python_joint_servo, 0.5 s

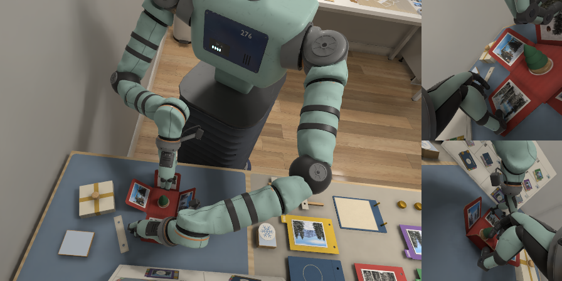R joints 43 17 -48 110 49 -107 77, 442 23 855, 0 0 -100, 92 39 0, 15, tips 13 13 91, 16 44 92, 5 37 62. L joints 65 34 -66 66 107 -47 -26, 580 55 803, 3 -8 -100, -38 92 -9, 33, tips 13 -8 92, 13 -71 92, 5 -37 62. Torso joints 245. Base. Camera 719 220 1528, -56 -20 -80, -49 86 13
right.servo_j([0.751, 0.289, -0.836, 1.912, 0.847, -1.871, 1.352])
right.gripper.move(0.015)
right.move_thumb(0.013, 0.013, 0.091)
right.move_index(0.016, 0.044, 0.092)
right.move_middle(0.005, 0.037, 0.062)
left.servo_j([1.137, 0.598, -1.153, 1.146, 1.871, -0.824, -0.462])
left.gripper.move(0.033)
left.move_thumb(0.013, -0.008, 0.092)
left.move_index(0.013, -0.071, 0.092)
left.move_middle(0.005, -0.037, 0.062)
torso.move(0.245)
base.move(0.000, 0.000, 0.000)

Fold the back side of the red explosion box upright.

right.servo_j([0.752, 0.289, -0.836, 1.911, 0.847, -1.871, 1.351])
right.gripper.move(0.004)
right.move_thumb(0.014, 0.023, 0.091)
right.move_index(0.016, 0.042, 0.091)
right.move_middle(0.005, 0.036, 0.062)
left.servo_j([1.132, 0.596, -1.150, 1.142, 1.873, -0.822, -0.471])
left.gripper.move(0.034)
left.move_thumb(0.013, -0.007, 0.093)
left.move_middle(0.006, -0.037, 0.062)
